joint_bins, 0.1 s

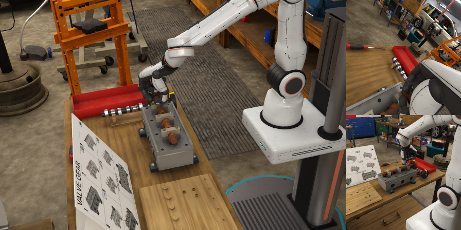R joints 0 -2 121 -57 55 67, 557 -97 152, 0 1 -100, 56 -83 -1, 2, tips 24 50 155, 26 84 157, 9 61 105, -14 57 94, -31 56 84. Torso joints 472. Base. Camera 758 1172 958, -17 -81 -56, -97 24 -5

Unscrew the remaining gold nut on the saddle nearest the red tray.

124 139 115 123 158 145 4 128 128 128 128 128 128 128 128 128 128 128 128 128 128 128 128 128 128 128
